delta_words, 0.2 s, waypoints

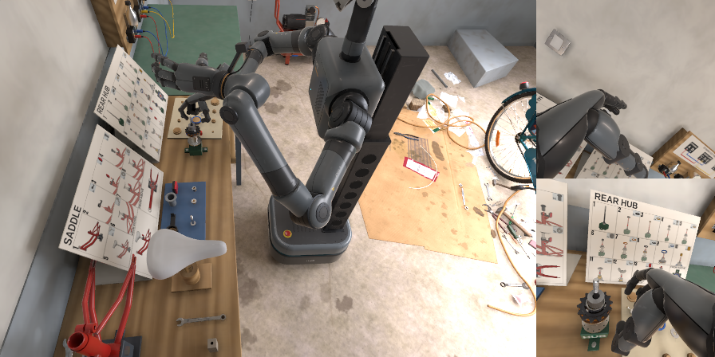R -234 837 916, -8 92 -38, -96 4 29, 31, tips 17 14 108, 27 79 110, 6 44 74, -13 40 66. L -189 433 696, -44 16 88, 90 9 44, 96, tips 17 13 122, 29 -106 123, 6 -107 125, -18 -107 121. Base. Camera 1754, 5 79 61, 100 -7 0

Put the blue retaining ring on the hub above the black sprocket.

R down 9 away 24 tipnear 2 cw 4t500500501i499500500m500500501r500500500 L right 0m500500500 B500500500
